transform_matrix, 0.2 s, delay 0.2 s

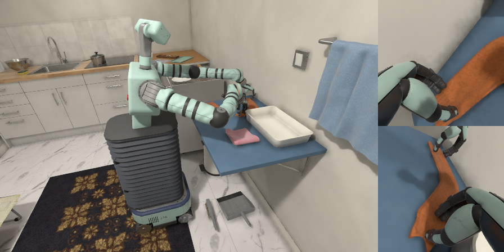R 597 -116 868, 0 1 -100, 91 42 0, 26, tips 13 20 105, 17 58 105, 3 59 105. L 736 52 875, 0 0 -100, -99 16 0, 34, tips 12 -16 105, 18 -63 106, 3 -62 105. Base. Camera 69 -1074 1436, 17 84 -52, 97 -23 -7
right matrix: -0.421 0.907 -0.002 0.597 0.907 0.421 0.006 -0.116 0.006 0.001 -1.000 0.868; gripper: 0.026; thumb: 0.013 0.020 0.105; index: 0.017 0.058 0.105; middle: 0.003 0.059 0.105
left matrix: -0.157 -0.988 -0.001 0.736 -0.988 0.157 0.000 0.052 0.000 0.001 -1.000 0.875; gripper: 0.034; thumb: 0.012 -0.016 0.105; index: 0.018 -0.063 0.106; middle: 0.003 -0.062 0.105
base: 0.000 0.000 0.000

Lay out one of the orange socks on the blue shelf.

right matrix: -0.421 0.907 -0.002 0.597 0.907 0.421 0.006 -0.117 0.006 0.001 -1.000 0.861; middle: 0.003 0.058 0.105
left matrix: -0.158 -0.987 0.002 0.736 -0.987 0.158 -0.001 0.052 0.000 -0.002 -1.000 0.861
